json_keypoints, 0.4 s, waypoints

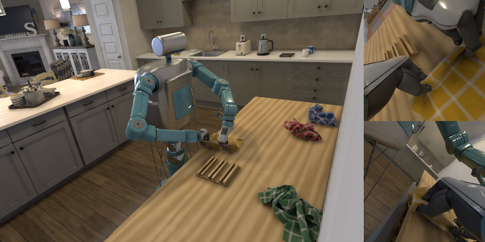R 341 -109 885, 0 41 -91, 1 91 41, 0, tips 13 36 124, 19 51 125, 4 50 126. L 473 -109 884, 0 29 -96, 1 96 29, 0, tips 13 -35 125, 21 -48 125, 4 -49 124. Base. Camera 985 -1141 1616, -56 71 -43, 81 57 -11
{"right": {"points": [340.5, -157.7, 994.6, 340.6, -118.0, 880.9, 340.7, -99.7, 889.1], "thumb": [13.5, 36.2, 124.4], "index": [19.3, 50.6, 125.5], "middle": [4.2, 49.9, 125.8]}, "left": {"points": [472.2, -143.8, 999.2, 472.6, -99.3, 887.3, 472.5, -118.4, 881.5], "thumb": [13.0, -34.8, 124.5], "index": [20.9, -48.0, 124.9], "middle": [3.7, -48.7, 124.3]}, "base": [0.0, 0.0, 0.000]}

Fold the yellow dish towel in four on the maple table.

{"right": {"points": [340.0, -158.8, 990.3, 339.9, -119.1, 876.7, 340.0, -100.8, 884.8], "thumb": [16.4, 54.5, 118.1], "index": [19.5, 37.5, 120.0], "middle": [4.8, 43.1, 122.2]}, "left": {"points": [473.1, -144.1, 994.7, 473.6, -98.7, 883.2, 473.5, -117.8, 877.2], "thumb": [16.9, -53.2, 117.9], "index": [19.5, -36.2, 119.6], "middle": [4.6, -45.0, 122.3]}, "base": [0.1, 0.0, 0.000]}
